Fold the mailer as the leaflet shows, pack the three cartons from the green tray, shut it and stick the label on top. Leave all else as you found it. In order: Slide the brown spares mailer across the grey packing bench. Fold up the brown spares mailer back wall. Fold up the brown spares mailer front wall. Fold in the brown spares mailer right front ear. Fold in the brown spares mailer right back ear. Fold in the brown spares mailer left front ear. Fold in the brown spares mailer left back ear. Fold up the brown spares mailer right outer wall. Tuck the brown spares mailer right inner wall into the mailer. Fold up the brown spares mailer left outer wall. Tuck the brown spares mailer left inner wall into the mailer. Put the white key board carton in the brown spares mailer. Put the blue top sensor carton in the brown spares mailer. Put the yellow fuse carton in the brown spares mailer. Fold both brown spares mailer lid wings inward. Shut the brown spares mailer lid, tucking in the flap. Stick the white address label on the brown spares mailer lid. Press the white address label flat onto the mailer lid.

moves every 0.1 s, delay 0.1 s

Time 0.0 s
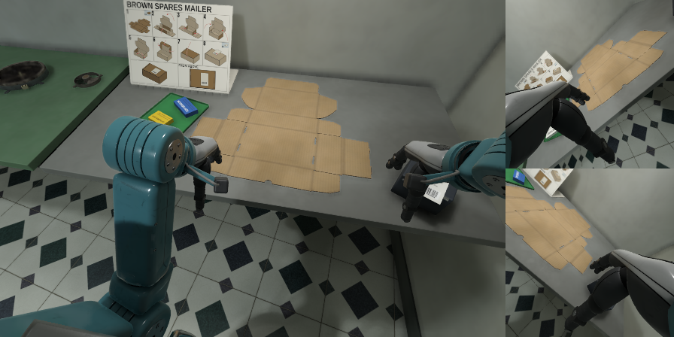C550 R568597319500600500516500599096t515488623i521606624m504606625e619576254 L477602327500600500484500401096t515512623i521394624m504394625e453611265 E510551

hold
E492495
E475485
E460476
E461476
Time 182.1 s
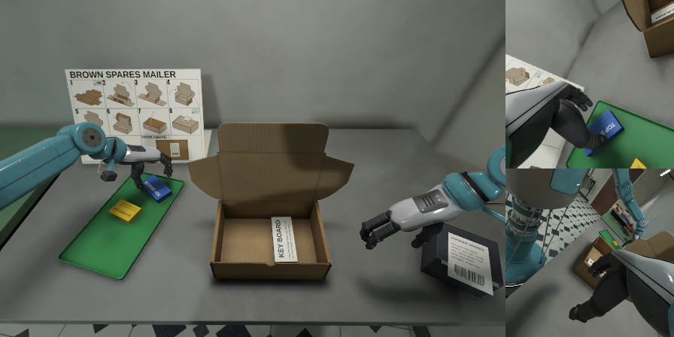C544 R568612313500600500400499501076t515501625i521593625m504593626e630559256 L430634370500600500432500427064t515493624i521414625m504414625e397571286 E500545

L501520501
L500516500
L500514500
L500509500
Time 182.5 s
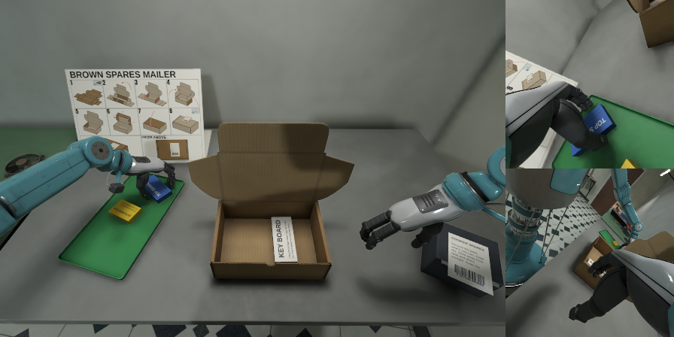C544 R568612313500600500400499501076t515501625i521593625m504593626e630559256 L430641370500600500432500426064t515493624i521414625m504414625e400574287 E500545

hold
L500500500
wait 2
Lt500495500i500505500m500505500
hold
Lt500495500i500505500m500505500
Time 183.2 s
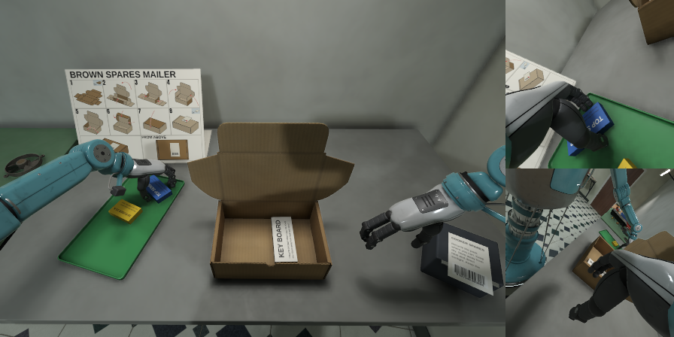C544 R568612313499600500400499501076t515501625i521593625m504593626e630559256 L430642370500600500432500426059t515490624i521416625m504416625e400575287 E500545

Lt500496500i500505500m500505500
Lt500496500i500505500m500505500
Lt500496500i500505500m500505500
Lt500496500i500505500m500505500
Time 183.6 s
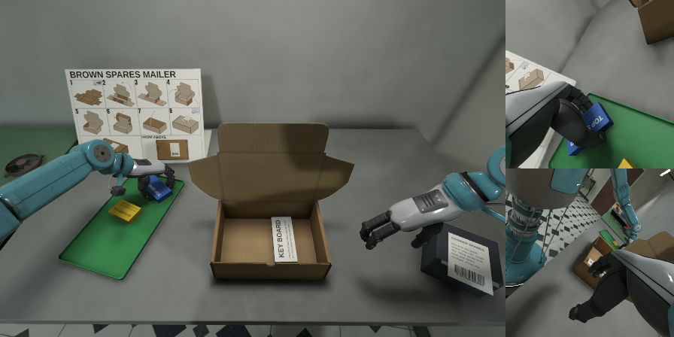C544 R568612313499600500400499501076t515501625i521593625m504593626e630559256 L430642370500600500432500426048t515486624i521422626m504422625e400575287 E500545

Lt500501500i500501500m500501500
Lt500496499i500502499
Lt501491499i500504499m500501499
Lm500502499
Li500505499m500504499
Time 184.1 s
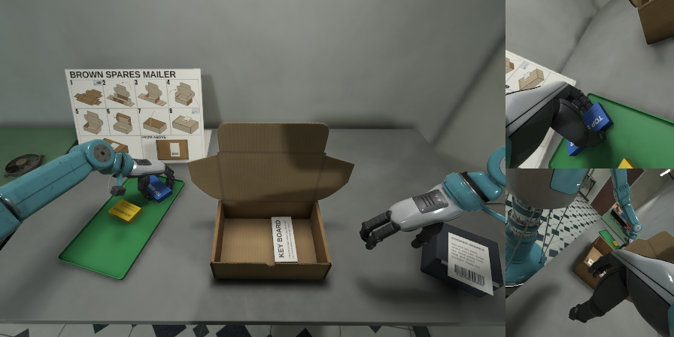C544 R568612313499600500400499501076t515501625i521593625m504593626e630559256 L430642370500600500432500426045t515484624i521424625m504424625e400574287 E500545

Lt500492499
hold
Li500505500
L500497500e498495501
L500484500500499500500e491489500
L500470498500500499500
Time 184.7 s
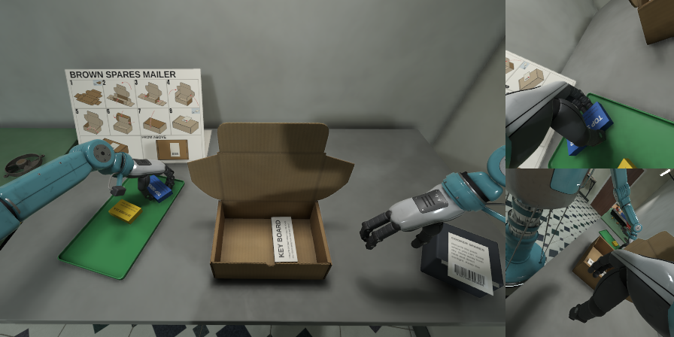C544 R568612313500600500400499501076t515501625i521593625m504593626e630559256 L430641370500600500432500426045t515484624i521424625m504424625e399573287 E500545

L502468484500505499500
L505472470500511500500
L507477460500515500500
L509478456499517500500
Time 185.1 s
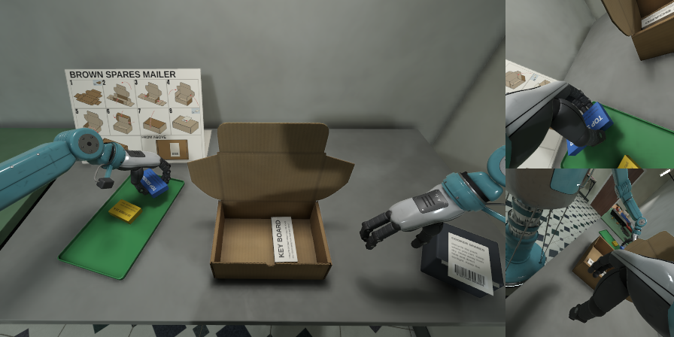C544 R568612313499600500400499501076t515501625i521593625m504593626e630559256 L432629362500600501426500433045t515484624i521424625m504424625e388568280 E500545

L509478455499517500500
L509478455499517500500
L508479455499518499500e481486480
L511480457499517499500
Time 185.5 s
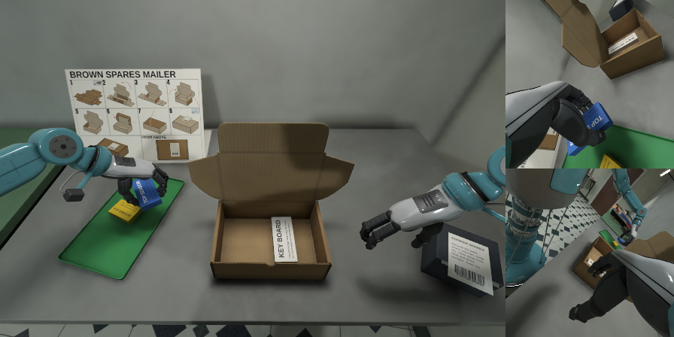C544 R568612313499600500400499501076t515501625i521593625m504593626e630559256 L435619344499600500412500453045t515484624i521424625m504424625e379563271 E500545

L522485467499515500500
L534491478499513500500
L544496487499512499500
L548499491500510499500
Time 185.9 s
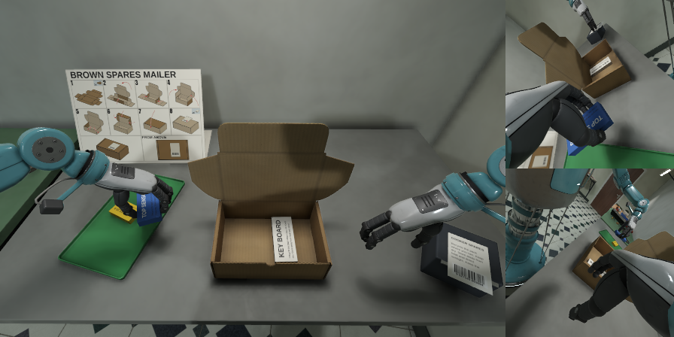C544 R568612313500600500400500501076t515501625i521593625m504593626e630559256 L444614332500600500405500470045t515484624i521424625m504424625e378562270 E500545

L550500492500510500500
L550500493500510500500
L551500494500510500500e528506527
L550500493500509500500e530504526
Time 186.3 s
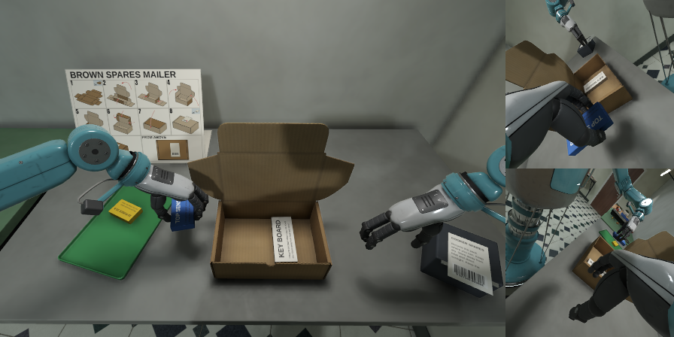C544 R568612313500600500400500501076t515501625i521593625m504593626e630559256 L467614328500600500401500486045t515484624i521424625m504424625e390566283 E500545

L550500493500509499500e532505525
L549502493500509499500
L548509496500506500500
L544514499
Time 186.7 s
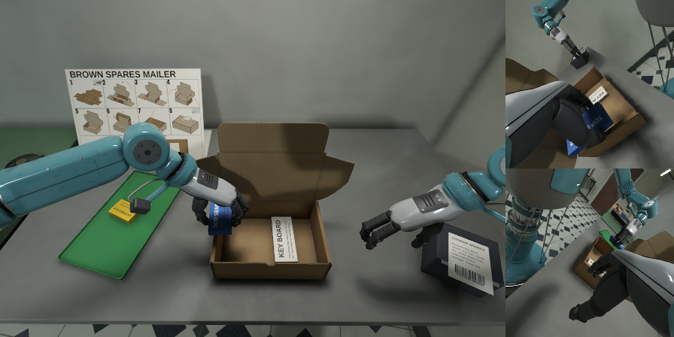C544 R568611313500600500400500501076t515501625i521593625m504593626e630559256 L487614326500600500400500499045t515484624i521424625m504424625e404568293 E500545

L528512499
hold
hold
hold
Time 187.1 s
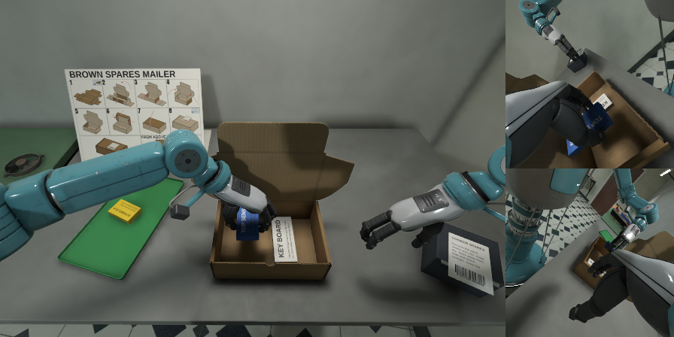C544 R568611313500600500400500501076t515501625i521593625m504593626e630559256 L497618325500600500400500500045t515484624i521424625m504424625e410571295 E500545

hold
L500515500
L500530500
L500539500
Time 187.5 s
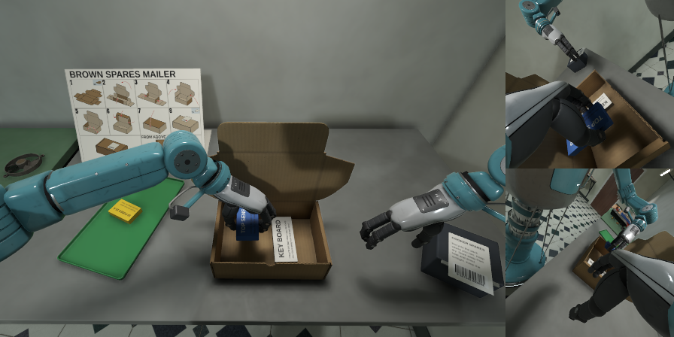C544 R568611313499600500400499501076t515501625i521593625m504593626e630559256 L497622325500600500400500500045t515484624i521424625m504424625e411573294 E500545

L500537500
L500532499
L500527499
L500521500
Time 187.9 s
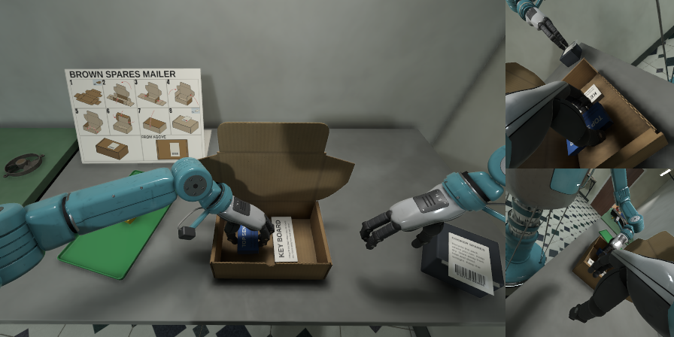C544 R568611313500600500400499501076t515501625i521593625m504593626e630559256 L497637325500600499400500500045t515484624i521424625m504424625e413580291 E500545

L500515500
L500507500
hold
L500500500
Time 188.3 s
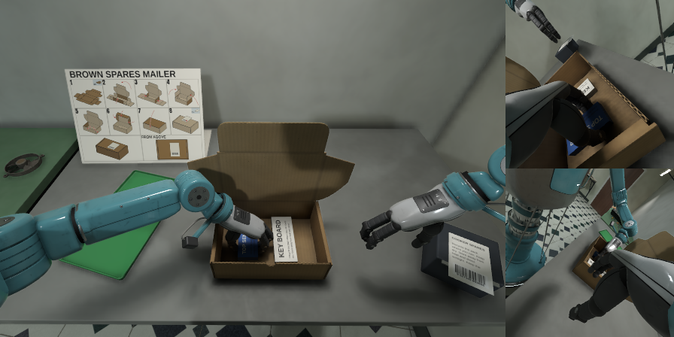C544 R568611313499600500400499501076t515501625i521593625m504593626e630559256 L497642325500600500400500500045t515484624i521424625m504424625e414582290 E500545

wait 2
Lt500496500i500503500m500501500
Lt499500500i500501500m500501500
Lt500501500i500499500m500499500
Lt500501500i500498500m500498500
Lt500502500i500497500m500497500
Lt500503500i500497500m500497500
Lt500505500i500494500m500494500
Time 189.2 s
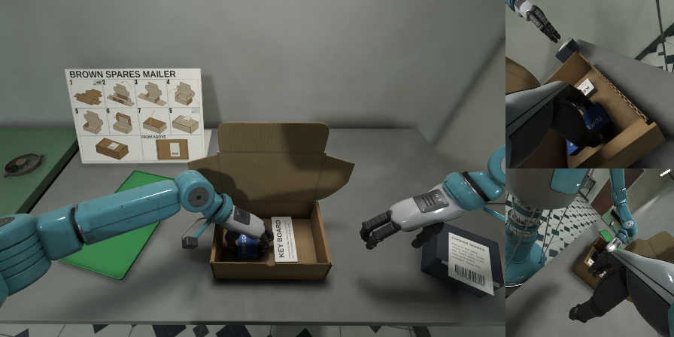C544 R568611313499600500400499501076t515501625i521593625m504593626e630559256 L497642325500600500400500500050t515487624i521422626m504421625e414582290 E500545

Lt500503500
hold
hold
hold
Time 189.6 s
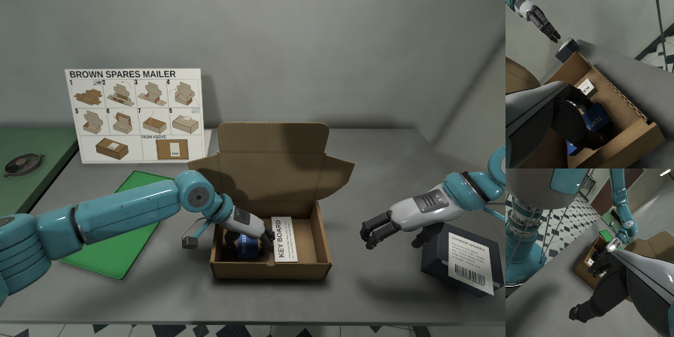C544 R568611313499600500400499501076t515501625i521593625m504593626e630559256 L497642325500600500400500500059t515490624i521416626m504416625e414582290 E500545

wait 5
L500494500e498494502
L500483500e496489504
L499472501
L498465500
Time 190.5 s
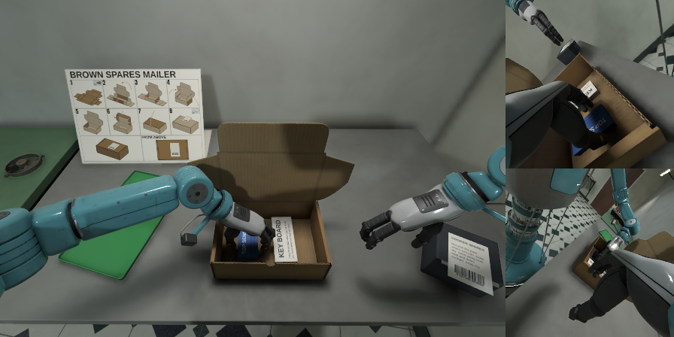C544 R568612313499600500400499501076t515501625i521593625m504593626e630559256 L497638325500600500400500500059t515490624i521416626m504416625e413580291 E500545

L496460500
L495457500
L496465500
L498482500
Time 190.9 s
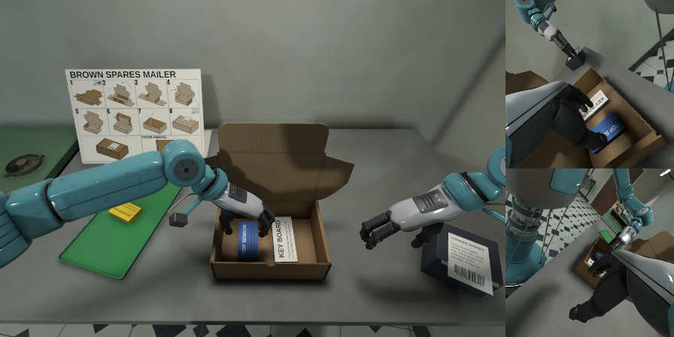C544 R568612313499600500400499501076t515501625i521593625m504593626e630559256 L495620326500600500400500500059t515490624i521416626m504416625e409572294 E500545

hold
hold
hold
L481492500t500503500i500497500m500497500
L462485501500499500500
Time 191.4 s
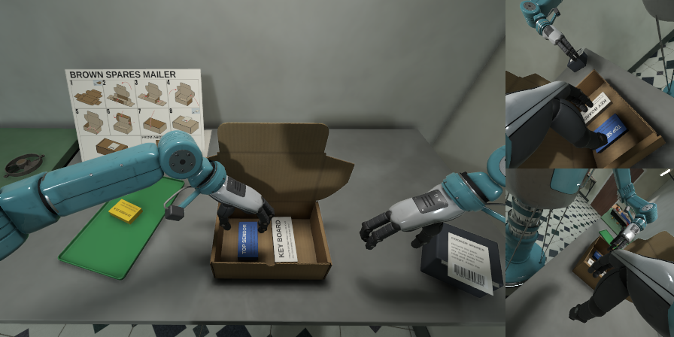C544 R568612313499600500400499501076t515501625i521593625m504593626e630559256 L494618325500600500400500500059t515490624i521416626m504416625e407570293 E500545

L450488504501493500500e461487481
L450495505500487500500
L450499507500484500500
L450500507500483500500
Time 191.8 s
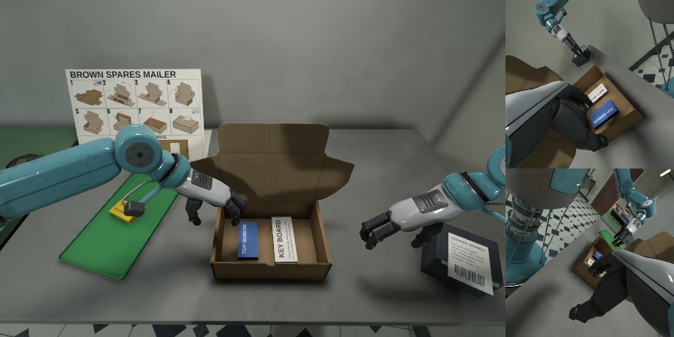C544 R568612313499600500400499501076t515501625i521593625m504593626e630559256 L474614327500600500401500488064t515493624i521414626m504413625e391566283 E500545

L449500508500482500500
L450500507499482500500
L450500508500483500500
L450501508500483500500
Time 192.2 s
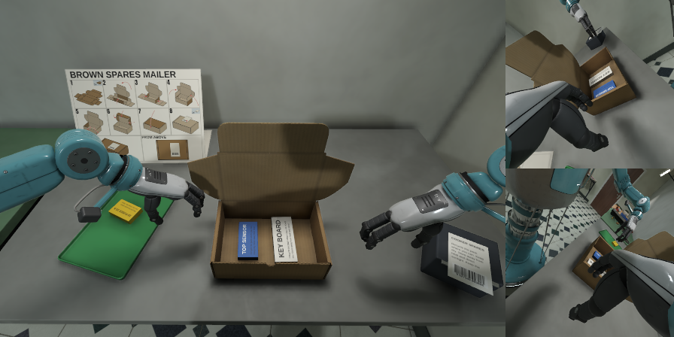C544 R568612313499600500400499501076t515501625i521593625m504593626e630559256 L453614330500600500407500463064t515493624i521414626m504413625e379563271 E500545

L452504512500481501500
L455509516500480501500e488491483
L460514522500479500500
L462517527500478500500
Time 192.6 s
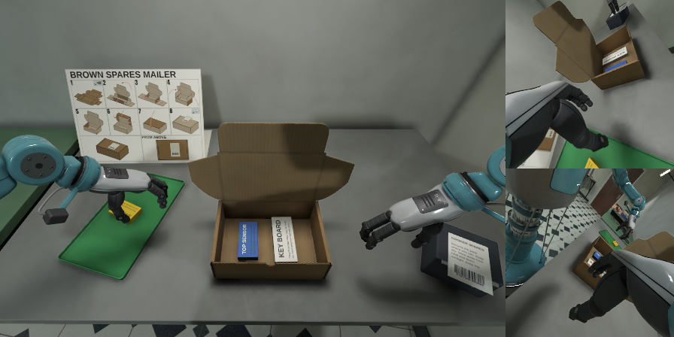C544 R568612313499600500400499501076t515501625i521593625m504593626e630559256 L434617335500600500421500439064t515493624i521414626m504413625e374560263 E500545

L463520529500478500500
L464520529500477500500
L464520529500477500500
L466518527501479501500
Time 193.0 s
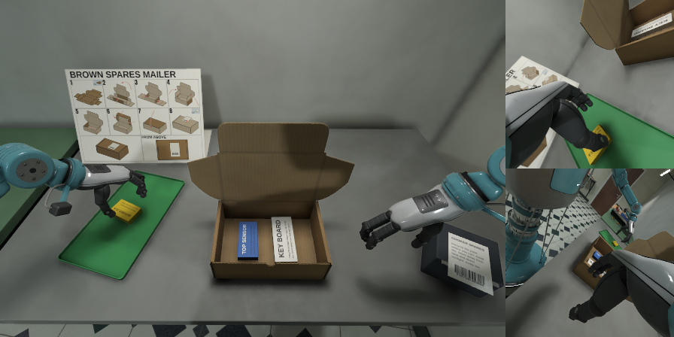C544 R568612313499600500400499501076t515501625i521593625m504593626e630559256 L420624345501600499441500419064t515493624i521414626m504413625e375561264 E500545

L478512518501487501500
hold
hold
hold
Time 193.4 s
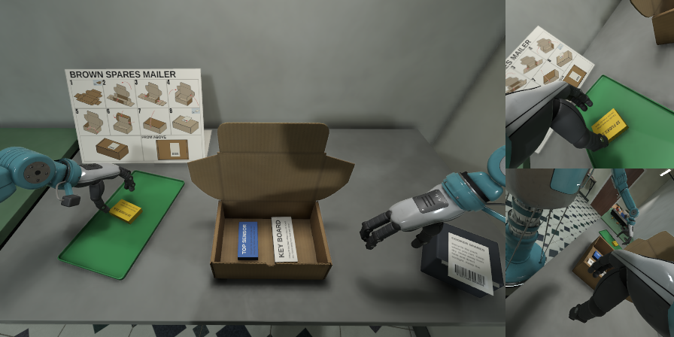C544 R568612313500600500400500501076t515501625i521593625m504593626e630559256 L411629353500600500458500409064t515493624i521414626m504413625e376564266 E500545

hold
L500513500
L500525499
L500527499
